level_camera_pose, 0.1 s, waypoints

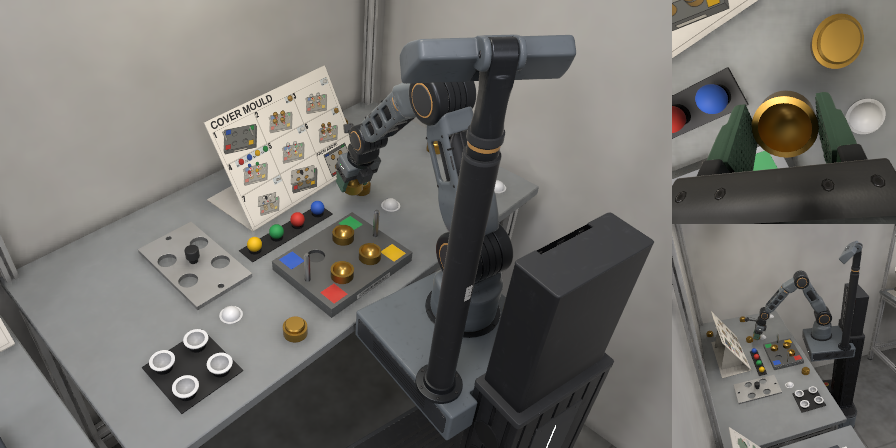R 48 993 1330, -18 93 33, 88 0 48, 54. Base. Camera 1967, 0 65 76, 100 -1 0
R512748582482593533588500548054 B500500500

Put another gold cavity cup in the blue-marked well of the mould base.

R505747565482593532588500548044 B501500501
